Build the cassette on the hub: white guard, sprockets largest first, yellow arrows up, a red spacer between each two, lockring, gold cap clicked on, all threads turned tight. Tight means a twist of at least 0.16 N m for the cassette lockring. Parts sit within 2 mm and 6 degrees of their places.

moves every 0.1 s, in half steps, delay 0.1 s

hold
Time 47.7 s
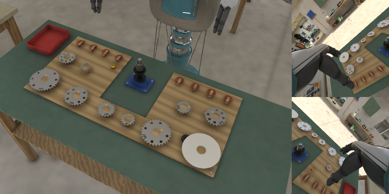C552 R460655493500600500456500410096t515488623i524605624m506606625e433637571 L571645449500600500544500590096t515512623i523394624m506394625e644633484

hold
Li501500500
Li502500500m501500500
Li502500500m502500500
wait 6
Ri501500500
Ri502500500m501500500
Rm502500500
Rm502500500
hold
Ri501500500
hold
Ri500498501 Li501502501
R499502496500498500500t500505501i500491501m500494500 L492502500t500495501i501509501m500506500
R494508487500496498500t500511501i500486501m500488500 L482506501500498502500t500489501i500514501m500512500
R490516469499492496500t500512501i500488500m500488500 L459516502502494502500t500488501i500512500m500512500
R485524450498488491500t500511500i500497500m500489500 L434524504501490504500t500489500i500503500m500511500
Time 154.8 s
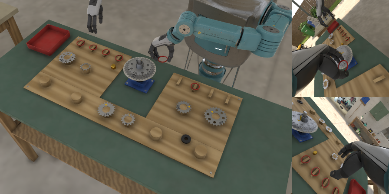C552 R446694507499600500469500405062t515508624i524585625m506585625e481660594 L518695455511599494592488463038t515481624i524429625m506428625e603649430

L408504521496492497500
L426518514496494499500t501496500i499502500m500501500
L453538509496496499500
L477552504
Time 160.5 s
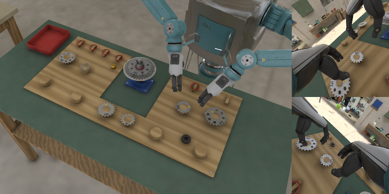C552 R542709425520598499479503402050t515515624i524580625m506580625e501645511 L570715411483598513566501575050t515486625i524421626m506421625e667655419

R586558423497496495500e574552422 L590538442506466501500e573532524
R583560428497496495500e572570432 L583542447506468499500e561526522
R574560435497498495500e563592445 L570542454504472501500e547524521
R545558456e541588467 L542540471502482500500
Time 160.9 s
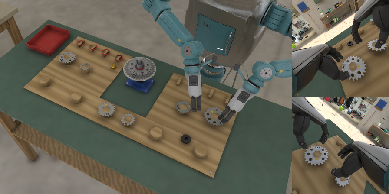C552 R561722410524597499482503402050t515515624i524580625m506580625e516660496 L587724400479597513546498589050t515486625i524421626m506421625e680662423

R519546477e519564487 L519532487500492500500
R501524494 L507518497
R498508500
R498500500498500500500
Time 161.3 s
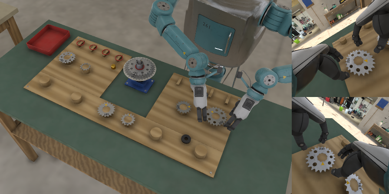C552 R563728407524597498482502402050t515515624i524580625m506580625e519669494 L590728398479597512543498590050t515486625i524421626m506421625e682664424

hold
hold
R498502500
L498498500
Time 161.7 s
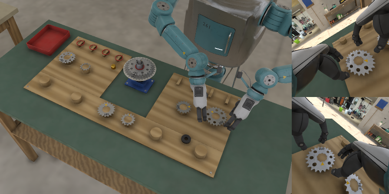C552 R563728407524597497482502402050t515515624i524580625m506580625e518669494 L590728398479597512543498590050t515486625i524421626m506421625e682664424

hold
hold
hold
R500506500 L500508500
R500514500e500518500 L502516500
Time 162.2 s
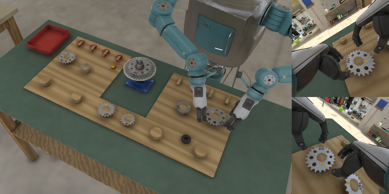C552 R563728407524597497482502402050t515515624i524580625m506580625e518669494 L590728398479597512543498590050t515486625i524421626m506421625e682663424

R502522500e502526498 L502524500
R502526500e502528500 L502526500
R502524500e502526500 L502524500
R502520500e502522500 L500520502
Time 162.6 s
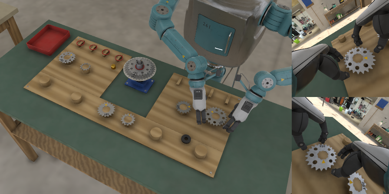C552 R563733407524597497482502402050t515515624i524580625m506580625e518673494 L590733398479597512543498590050t515486625i524421626m506421625e681665423

Re502518500
R504504499 L496502501
R506502499e504512499 L493500503
R511500498e506514499 L491500504
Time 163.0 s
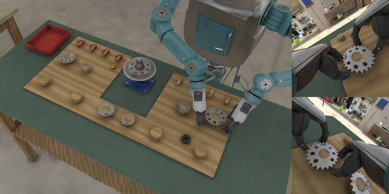C552 R564735407524597497482502402050t515515624i524580625m506580625e519677495 L589735398479597512543498590050t515486625i524421626m506421625e680665423

R509500498e506514499 L491500504
R509500498e507510497 L493500505
R508500500e507506497 L493500503
R506498499 L493498503
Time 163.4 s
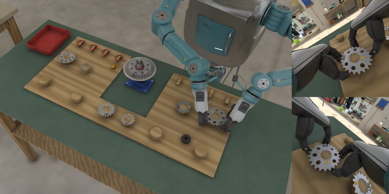C552 R566735406524597497482502402050t515515624i524580625m506580625e520680494 L588735399479597512543498590050t515486625i524421626m506421625e679665422

R504490499 L496492501
R502484500 L500484502
R502472500 L500472500
R502466500t501500500 L500466500t501500499i500500499
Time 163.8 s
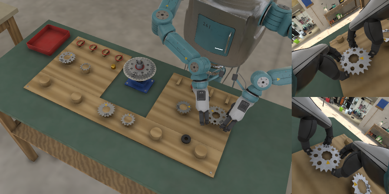C552 R566732406524597497482502402051t515514624i524580625m506580625e521679494 L587733399479597512543498590050t514486625i524421626m506421625e678664422

R500470500 L498470500
R500478500i500499500 L500478500
L500488500t502499500
hold
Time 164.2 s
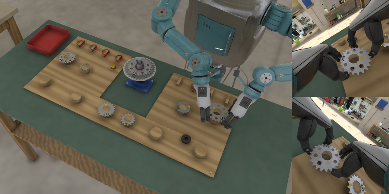C552 R566727406524597497482502402051t515514624i524579625m506580625e520676494 L587727399479597512543498590050t515486624i524421625m506421625e680663423

hold
R493494507500504500500 L491494504500502500500
R483488515500506500500 L478488510500506500500
R464478530500512500500 L459480521500512500500
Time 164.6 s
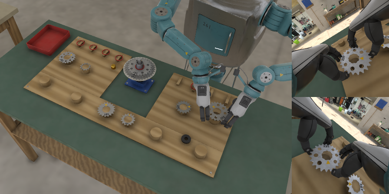C552 R565726407524597497480502402051t515514624i524579625m506580625e519676494 L586726400479597512544499590050t515486624i524421625m506421625e679663423

R449472543500518500500t502500500 L441472530500518500500
R435464555500524500500e431470540 L426464537500522500500e441468481
R429460562502526500500e430464546 L419458542500526500500e432462485
R427458563502526500500e435468551 L414456545500526500500t502499501
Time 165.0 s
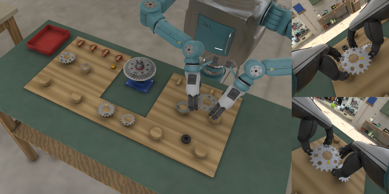C552 R552718418523597492464501407051t515514624i524579625m506580625e504670503 L571718408481597515559498581050t515486624i524421625m506421625e666656418

R427456563502528500500e441472554 L414458545500526500500
R427456563502528500500e447470555 L414458545500526502500
R427458563502526502500t502501501i500500501e453472554 L414458547500526502500
R429458562502526502500e457472557 L412456546500526502500
